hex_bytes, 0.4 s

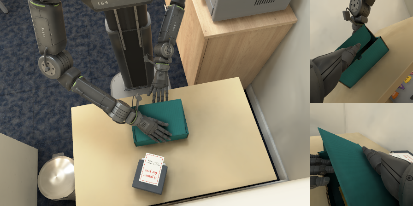R -23 987 328, 37 86 35, 69 0 -72, 25, tips 47 87 63, 23 120 82, 4 129 86, -15 122 82, -33 104 71. L -25 990 466, -9 92 -38, 6 39 92, 25, tips 47 -87 62, 22 -121 81, 3 -129 86, -14 -122 81, -34 -103 72. Base. Camera 1051, -3 92 39, 100 3 0

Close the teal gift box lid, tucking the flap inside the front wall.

7AA81C85A6B870373AB218008008008008008008008008008037F37FE7FD7F480A80F858818800800800AF48008008008008008008197F87EC800800800800800800800800800
